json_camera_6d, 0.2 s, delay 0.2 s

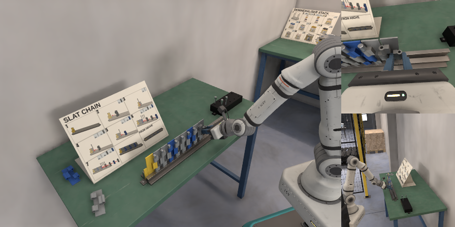R 166 77 1098, -54 11 84, 73 -44 52, 22. Base. Camera 782, -6 -81 -58
{"arm": {"position": [0.166, 0.077, 1.098], "rotation": [-0.421, -0.894, -0.156, 0.731, -0.436, 0.525], "gripper": 0.022}, "base": [0.000, 0.000, 0.000]}

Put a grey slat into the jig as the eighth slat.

{"arm": {"position": [0.165, 0.078, 1.097], "rotation": [-0.421, -0.894, -0.157, 0.730, -0.436, 0.526], "gripper": 0.032}, "base": [0.000, 0.000, 0.001]}
